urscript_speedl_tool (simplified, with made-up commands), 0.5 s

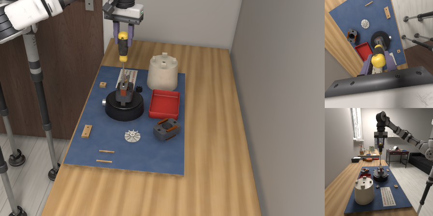R -85 511 992, 0 100 0, -97 0 24, 32. Base. Camera 827, 5 61 79, 100 -8 0

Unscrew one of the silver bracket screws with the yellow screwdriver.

speedl(in_tool([0.006, 0.000, 0.000, 0.00, 0.00, -2.16]), a=5)
rq_move(255)
set_base([0.000, 0.000, 0.000])
